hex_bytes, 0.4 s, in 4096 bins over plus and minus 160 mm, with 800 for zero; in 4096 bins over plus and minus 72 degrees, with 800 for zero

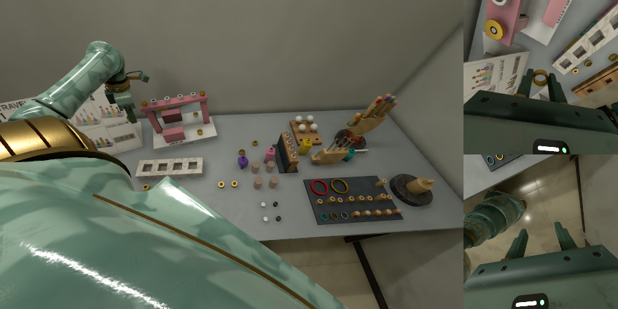R 479 392 -45, 0 100 0, 100 0 -7, 54. L -380 441 473, -14 99 -6, 50 2 -87, 30. Base. Head 35 56. Camera 665, 0 83 56, 100 0 0

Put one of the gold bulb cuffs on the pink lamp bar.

800800800800800800813A6C6086C08127C78D9D19800800800800800
